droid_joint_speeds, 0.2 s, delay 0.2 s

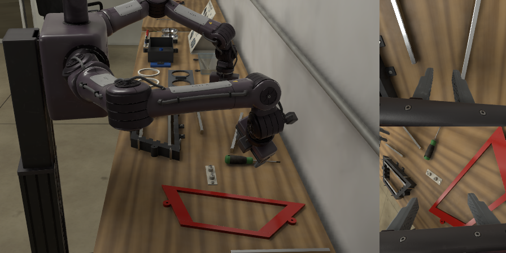R joints 119 75 -117 81 -79 48 80, 487 -379 253, 10 67 -73, 38 -71 -60, 80. L joints 108 25 -125 74 -68 23 25, 585 191 136, 0 0 -100, 91 -41 0, 30. Torso joints 779. Base. Camera 95 -1364 845, 20 87 -45, 98 -21 2

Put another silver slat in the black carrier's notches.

[-0.01, -0.01, 0.00, -0.02, 0.00, 0.01, -0.01, 0.27, -0.10, -0.15, -0.03, -0.27, 0.03, 0.06, -0.08, 0.72, 0.000, 0.000, 0.000, 0.00]
